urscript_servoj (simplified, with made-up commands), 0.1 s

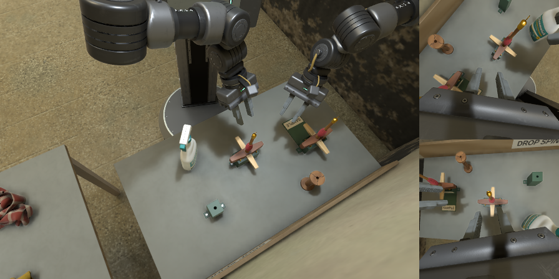R joints 110 -6 -103 117 -67 -18 0, 442 76 968, 40 26 -88, 55 -84 0, 34. L joints 97 54 -99 139 -63 -16 -55, 438 227 934, 32 -33 -89, -71 -70 0, 32. Torso joints 702. Base. Camera 775 -99 1604, -39 8 -92, 16 99 2
right: servoj([1.9158, -0.0983, -1.8011, 2.0488, -1.1765, -0.3164, -0.0078])
right: rq_move(177)
left: servoj([1.6962, 0.9475, -1.7360, 2.4215, -1.0927, -0.2879, -0.9547])
left: rq_move(180)
set_torso([0.702])
set_base([0.000, 0.000, 0.0000])

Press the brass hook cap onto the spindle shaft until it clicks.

right: servoj([1.9478, -0.0460, -1.7714, 2.1800, -1.1457, -0.3145, -0.0684])
left: servoj([1.7001, 0.9481, -1.7350, 2.4224, -1.0946, -0.2842, -0.9525])
set_torso([0.700])
set_base([0.000, 0.000, 0.0004])
